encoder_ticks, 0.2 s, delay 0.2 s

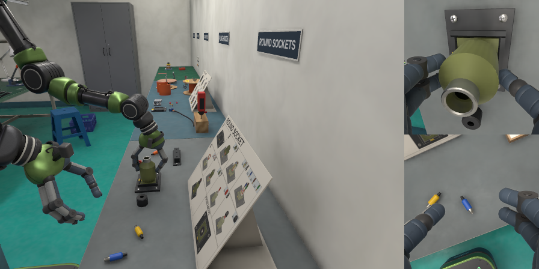R joints 26 -14 113 50 -77 67, 488 -309 192, 55 -11 -82, -30 -95 -7, 58, tips 0 -38 145, 12 37 147, -12 37 147. L joints -18 20 61 -6 -53 -167, 580 61 68, -20 2 -98, 97 -12 -20, 54, tips 0 36 145, 12 -35 147, -12 -35 147. Torso joints 788. Base. Camera 686 -786 531, 11 92 -37, 99 -12 0
2348,1890,3330,2615,1173,2813,58,0,-38,145,12,37,147,-12,37,147,1842,2279,2740,1978,1445,153,54,0,36,145,12,-35,147,-12,-35,147,788,0,0,2048

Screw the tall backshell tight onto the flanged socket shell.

2348,1890,3330,2615,1173,2813,58,0,-38,145,12,38,147,-12,37,147,1828,2289,2727,1809,1366,549,66,0,42,145,12,-42,147,-12,-42,147,788,0,0,2048
